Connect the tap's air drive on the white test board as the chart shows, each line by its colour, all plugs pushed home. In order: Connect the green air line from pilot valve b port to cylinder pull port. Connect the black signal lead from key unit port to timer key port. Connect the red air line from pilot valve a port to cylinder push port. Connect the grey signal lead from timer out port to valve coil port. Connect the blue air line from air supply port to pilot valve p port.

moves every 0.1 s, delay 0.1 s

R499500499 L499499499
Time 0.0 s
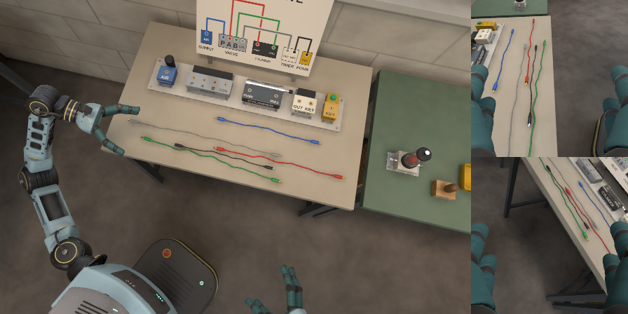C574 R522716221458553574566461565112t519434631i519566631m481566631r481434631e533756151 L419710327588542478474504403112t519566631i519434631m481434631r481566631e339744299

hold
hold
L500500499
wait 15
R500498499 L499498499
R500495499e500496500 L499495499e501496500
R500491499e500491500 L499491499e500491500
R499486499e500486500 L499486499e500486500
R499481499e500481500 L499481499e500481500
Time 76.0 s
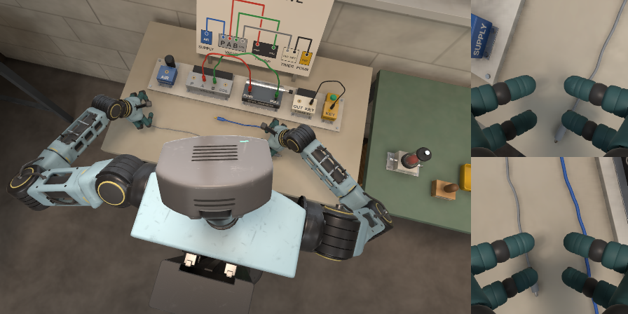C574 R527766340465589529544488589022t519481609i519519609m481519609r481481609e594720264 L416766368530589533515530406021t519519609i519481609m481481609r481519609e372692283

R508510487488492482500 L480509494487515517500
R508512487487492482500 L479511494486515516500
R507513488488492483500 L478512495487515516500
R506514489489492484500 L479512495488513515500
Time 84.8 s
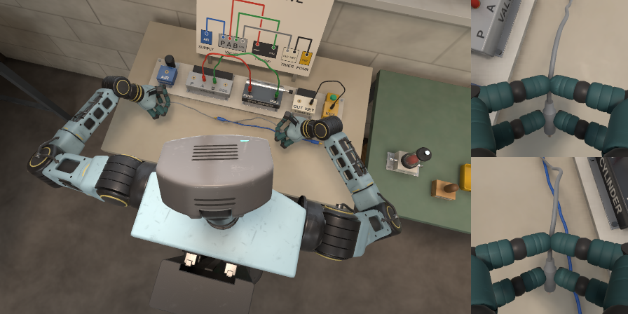C574 R538761348442577528545501589000t519494609i519508609m481512608r481489609e598717262 L437762374556582513508510401000t519507609i519493609m481489609r481511608e377699297

R515492518508509522500 L540492510502491479500
R515493517508509523500 L539492511503491479500
R515494517508509522500 L538493511503490478500
R514495517509510521500 L537494511503490478500
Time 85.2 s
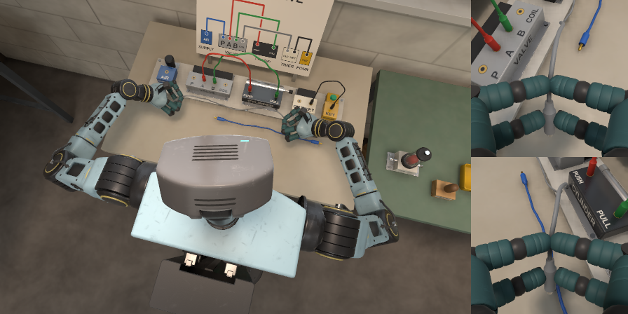C574 R543757354429558540552506585000t519494609i519508609m481511608r481489609e597719258 L450759378572566521520509403000t519507609i519493609m481489609r481511608e382708296

R514496517509511518500 L535495510502490479500
R513498516509515512500 L533496510502490479500
R511499517509519506500 L532496510503489480500
R510500516509523502500 L531498511505486484500
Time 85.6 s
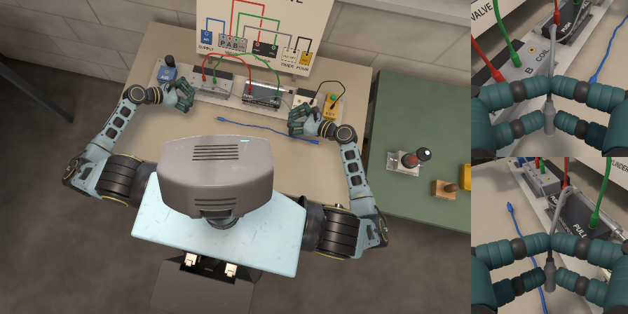C574 R547756361426539554562509578000t519494609i519508609m481511608r481489609e592723255 L462757382583547531533505406000t519507609i519493609m481489609r481511608e390717294

R509500515509524501500 L531499510506482489500
R509500515509524500500 L529500510506480493500
R508500514509524500500 L528500510507479494500
R508500514508524500500 L525500510507478495500
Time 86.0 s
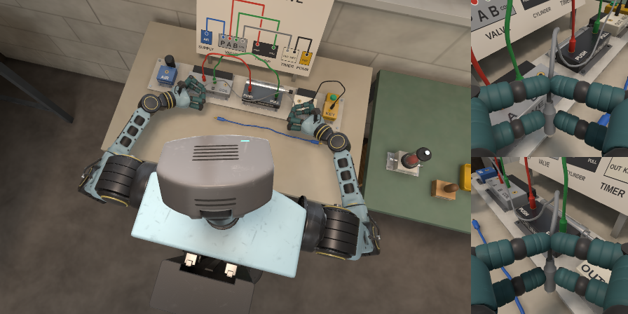C574 R550756367442532575579503561000t519494609i519508609m481511608r481489609e588726250 L471756386580534549550505414000t519507609i519493609m481489609r481511608e398724290

R508501514508525500500 L524500510507478494500
R507500513508525501500 L522500509507478494500
R507500513509524500500 L521500509507478494500
R507500512509524500500 L519500509507478495500
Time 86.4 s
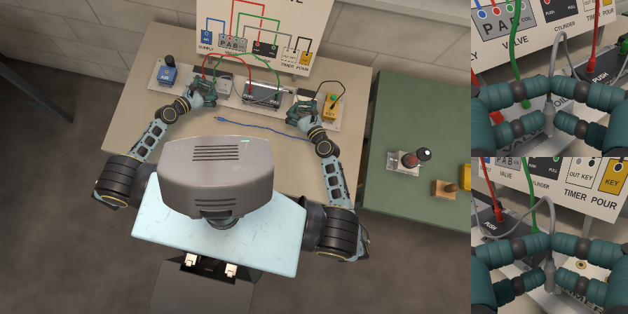C574 R554756372464525590593499537000t519494609i519508609m481511608r481489609e581729247 L479757390568525569570506429000t519507609i519494609m481489609r481511608e406730286

R507501512509524500500 L517500510507478495500
R507502511508525500500 L515501510507478495500
R506502511508525500500 L513503509507478495500
R506503511508525500500 L512503509507478495500
